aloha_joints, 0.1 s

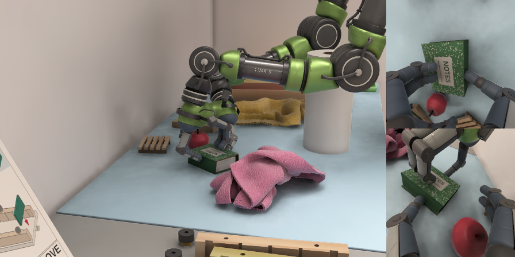R joints -24 21 57 54 -84 -12, 538 182 43, 30 84 -44, 92 -12 38, 107, tips 0 -61 147, 12 63 147, -12 63 147. L joints 4 10 89 -10 -82 -149, 519 246 32, -29 -21 -93, 76 54 -36, 45, tips 0 32 130, 12 -30 130, -12 -30 130. Torso joints 816. Base. Camera 372 1554 504, 14 -95 -29, -99 -14 -1
[0.075, 0.179, 1.545, -0.170, -1.434, -2.597, 0.36, 0.000, 0.032, 0.130, 0.012, -0.030, 0.130, -0.012, -0.030, 0.130, -0.426, 0.371, 0.988, 0.948, -1.473, -0.204, 0.85, 0.000, -0.061, 0.147, 0.012, 0.063, 0.147, -0.012, 0.063, 0.147, 0.816, 0.000, 0.000, 0.000]

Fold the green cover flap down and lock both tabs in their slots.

[0.072, 0.176, 1.546, -0.167, -1.438, -2.598, 0.33, 0.000, 0.029, 0.129, 0.012, -0.030, 0.130, -0.012, -0.030, 0.130, -0.430, 0.359, 1.025, 0.948, -1.470, -0.183, 0.85, 0.000, -0.061, 0.146, 0.012, 0.063, 0.147, -0.012, 0.063, 0.147, 0.816, 0.000, 0.000, 0.000]
